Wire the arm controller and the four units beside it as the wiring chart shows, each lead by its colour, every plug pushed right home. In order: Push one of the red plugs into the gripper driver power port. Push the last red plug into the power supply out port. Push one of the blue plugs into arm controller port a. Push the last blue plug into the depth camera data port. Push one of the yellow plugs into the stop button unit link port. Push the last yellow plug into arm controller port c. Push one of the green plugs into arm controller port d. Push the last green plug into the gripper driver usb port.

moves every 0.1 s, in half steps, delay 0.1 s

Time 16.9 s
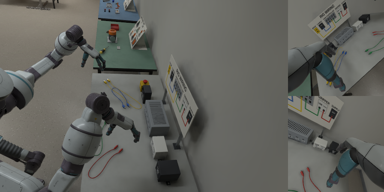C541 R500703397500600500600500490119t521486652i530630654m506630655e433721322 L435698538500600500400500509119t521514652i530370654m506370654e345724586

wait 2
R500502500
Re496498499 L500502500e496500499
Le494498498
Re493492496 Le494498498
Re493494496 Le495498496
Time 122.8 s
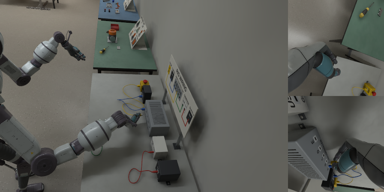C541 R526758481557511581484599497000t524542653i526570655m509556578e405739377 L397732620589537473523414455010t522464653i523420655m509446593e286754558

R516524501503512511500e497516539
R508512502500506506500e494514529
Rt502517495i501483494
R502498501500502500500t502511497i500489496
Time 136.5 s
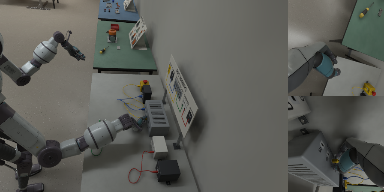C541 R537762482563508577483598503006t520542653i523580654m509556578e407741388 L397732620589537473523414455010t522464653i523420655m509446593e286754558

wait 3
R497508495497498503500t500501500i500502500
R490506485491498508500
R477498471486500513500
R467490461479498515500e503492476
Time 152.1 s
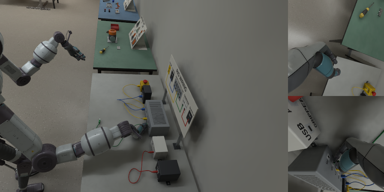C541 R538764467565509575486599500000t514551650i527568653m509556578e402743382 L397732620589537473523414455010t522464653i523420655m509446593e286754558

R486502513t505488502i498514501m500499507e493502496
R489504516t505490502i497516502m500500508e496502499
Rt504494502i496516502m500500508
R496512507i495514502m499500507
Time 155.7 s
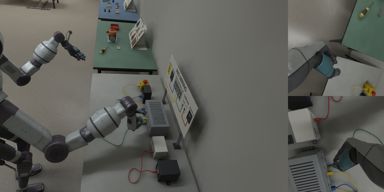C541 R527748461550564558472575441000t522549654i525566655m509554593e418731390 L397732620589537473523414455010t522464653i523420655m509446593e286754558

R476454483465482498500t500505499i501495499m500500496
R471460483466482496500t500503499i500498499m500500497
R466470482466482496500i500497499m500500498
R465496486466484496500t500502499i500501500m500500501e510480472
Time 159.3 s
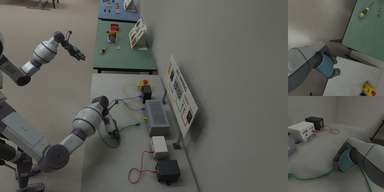C541 R488769446543590506514500401000t522547653i526565655m509554593e424714365 L397732620589537473523414455010t522464653i523420655m509446593e286754558

R485480494t499503500e529448487
R498456499i500497499e541428493
R502434501t500503500e549406495
R502428499t500504500e545404494
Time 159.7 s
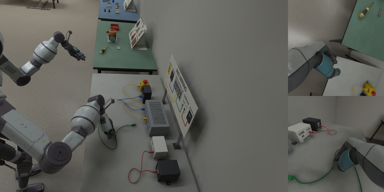C541 R486762445543590506514500401000t521548653i525565655m509554593e432699362 L397732620589537473523414455010t522464653i523420655m509446593e286755558

R501442498t501505500e532426497
R498466499t501504499m500500499e518456501
R502482501m500500497e508478502
R502496501499500502500m500500496
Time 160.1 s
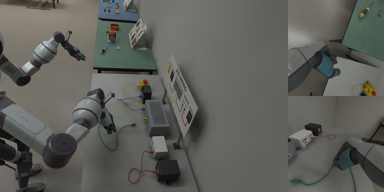C541 R486752445542590506514501401000t521550654i525566655m509554592e436688361 L397732620589537473523414455010t522464653i523420655m509446593e286754558

Rm500500496
Rm500500497
R500496500500496500500t501503499m500500497
R500492500499486496500
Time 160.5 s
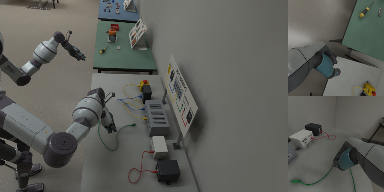C541 R486752445542591507515500401000t521549653i525566655m509554587e436688361 L397732620589537473523414455010t522464653i523420655m509446593e286754558

R501488498498476493500
R501484498498470491500
R501480498499466489500
R501478498499464489500i501497499e488470455
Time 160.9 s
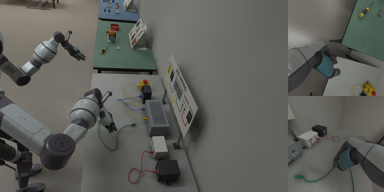C541 R486749445544589513532498405000t521549653i525566655m509554586e434684354 L397732620589537473523414455010t522464653i523420655m509446593e286754558

R502478499499464489500e486468454
R502478501499464489500e481472451
R504478501499464489500e478472452
R504480499499464489500
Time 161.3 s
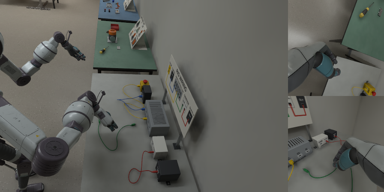C541 R487744446546585524556493417000t521550653i526566655m509554586e431678345 L397732620589537473523414455010t522464653i523420655m509446593e286754558

R504480499501464490500
R504478499501464488500t500502498
R506480502499464487500
R508482502499464489500t500502499
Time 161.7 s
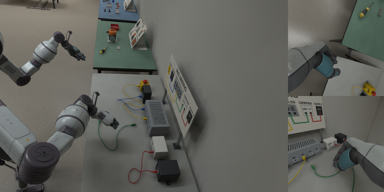C541 R488739446545582535575486435000t521549653i526566655m509554586e425673335 L397732620589537473523414455010t522464653i523420655m509446593e286754558

R510480503501464490500
R512480503501464490500
R512482503499464489500e472472461
R512482503499462489500e471470463
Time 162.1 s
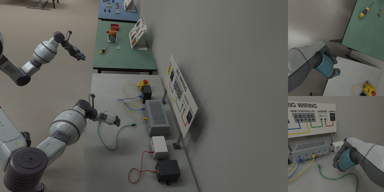C541 R490735448540580546589478461000t521549653i526565655m509554586e419668326 L397732620589537473523414455010t522464653i523420655m509446593e286754558

R512480503501464490500
R508484500502472492500
R506488500502480494500
R504492501501488496500
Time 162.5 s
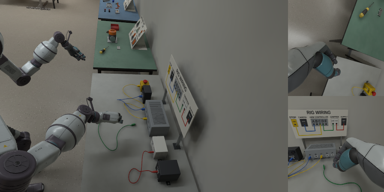C541 R491731449534578553594473479000t521549653i526565655m509554586e414664321 L397732620589537473523414455010t522464653i523420655m509446593e286754558

R502496501501494498500
hold
hold
B500500503
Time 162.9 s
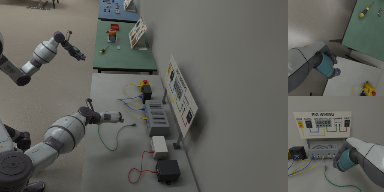C541 R491731449533577554595472483000t521549653i526565655m509554586e414663320 L397732620589537473523414455010t522464653i523420655m509446593e286754558

B500500516
B500500534
B500500548
B500500551
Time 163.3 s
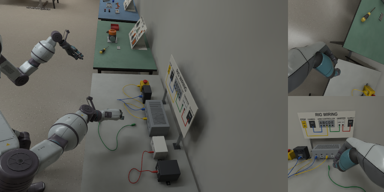C541 R491731466528577557596472491000t521549653i526565655m509554586e424663331 L381732628591538481527414457010t522464653i523420655m509446593e276754557

B500500543
B500500527
R501500496
hold
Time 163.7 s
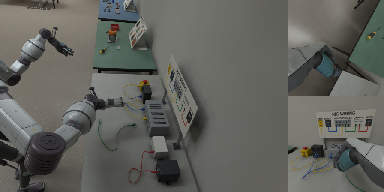C541 R488731484522577559596472500000t521549653i526565655m509554586e435663343 L365732635592537489530414460010t522464653i523420655m509446593e266754555

hold
hold
hold
R486506492491500504500
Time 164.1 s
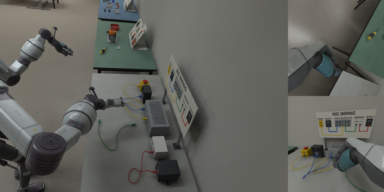C541 R489731483523577559596472500000t521549653i526565655m509554586e434663342 L366732635592537489530414460010t522464653i523420655m509446593e267754555

R468514480479498507500t501499499i500501500m500500501
R449518469473498507500t500493500i499509501m500500504
R436522461469498508500t500488500i498514500m500500507
R430524455466498511500t500489501
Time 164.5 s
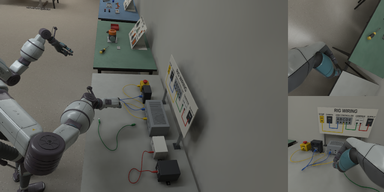C541 R478735476518588545597477505001t521542652i525573655m509554590e433662340 L366732635592537489530414460010t522464653i523420655m509446593e267754555

R428528454466498511500
R431536457466498511500t500498500
R436544463468498511500e509500511
R450544471472498511500
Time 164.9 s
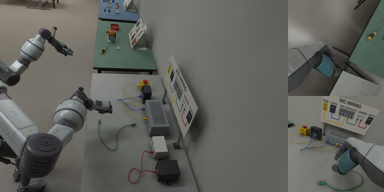C541 R463743466511597523599487511010t521537653i524580655m509554593e432661339 L365732635592537489530414460010t522464653i523420655m509446593e267754555

R468540480477500508500i500499500
R482530489484500504500t501501501
R491516495491500502500
hold
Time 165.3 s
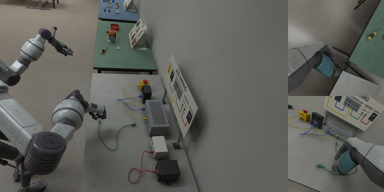C541 R458749462507599512599491512009t521537653i524579655m509554593e434663342 L366732635592537489530414460010t522464653i523420655m509446593e267755555

hold
R500500500
hold
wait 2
R506492500504508499500
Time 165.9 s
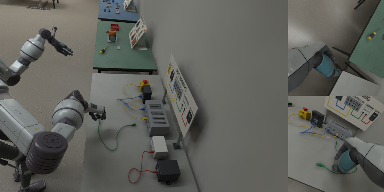C541 R458749462507599511599492512008t522538654i524579655m509554593e435663343 L366732635592537489530414460010t522464653i523420655m509446593e267755555

R513484499509518496500
R522476502514526494500
R530472503515530492500
R537476502515532490500
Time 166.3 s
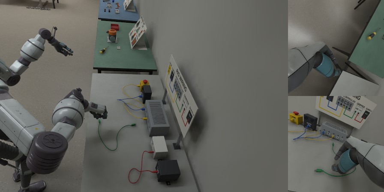C541 R464743463515597519599487490008t522538654i524579655m509554593e435664344 L365732635592537489530414460010t522464653i523420655m509446593e267755555

R540480505515532490500
R542486506515532492500
R544490506515532492500
R544496504515532490500
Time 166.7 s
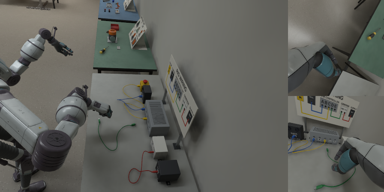C541 R473740464525594525593484468008t522538654i524579655m509554593e438666348 L366732635592537489530414460010t522464653i523420655m509446593e267755555

R544500506515532490500e518512532
R544506506515532490500
R546510507515532490500
R543518504515532492500
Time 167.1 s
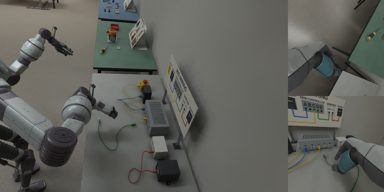C541 R483741465538588529582483445008t522538654i524579655m509554593e441670355 L365732635592537489530414460010t522464653i523420655m509446593e267754554

R542518506515532492500
R540524507515530492500
R538528507515532490500e516528544
R534532506515532490500
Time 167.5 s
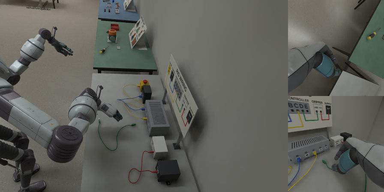C541 R493747467552581528563486423008t522538654i524579655m509554593e444676363 L366732635592537489530414460010t522464653i523420655m509446593e267754555

R531536507515532492500
R529538506515532492500
R526540505515532492500
R521538506513528491500e491564533
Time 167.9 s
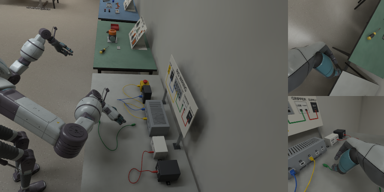C541 R499754467561575524545492411008t522538654i524579655m509554593e446684372 L366732635592537489530414460010t522464653i523420655m509446593e267754555

R517534507513526491500e472592523
R514534502512524493500e462602518
R513530499510522493500e460592518
R508524500508516494500e466570515
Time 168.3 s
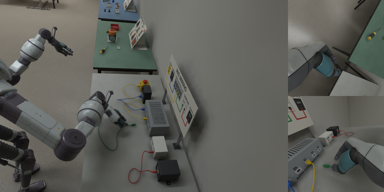C541 R503761468569570518526499404008t522538654i524579655m509554593e439704377 L366732635592537489530414460010t522464653i523420655m509446593e267754555

R504516501504510495500e480542511
Re490518505
R500502500
R500500500
